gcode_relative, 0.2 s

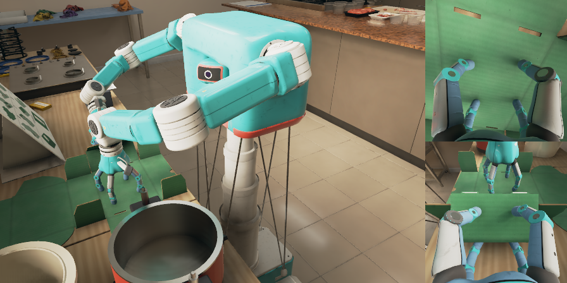R 438 -116 64, 2 83 -55, 70 -41 -58, 72, tips 0 -42 123, 43 0 123, 0 43 123, -43 0 123. L 458 76 15, 0 0 -100, 53 85 0, 96, tips 0 55 123, 55 0 123, 0 -54 123, -55 0 123. Base. Camera 563 896 607, -39 -77 -50, -88 47 -4

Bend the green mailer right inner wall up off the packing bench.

T1 G91 G1 X2.9 Y11.0 Z11.5 A-3.2 B-0.2 C0.1 S69.5
T1 M100 (middle) 0.0 -1.5 1.1
T2 G91 G1 X0.0 Y0.0 Z0.0 A0.0 B0.0 C0.0 S95.5
T2 M100 (ring) 1.1 0.0 0.0
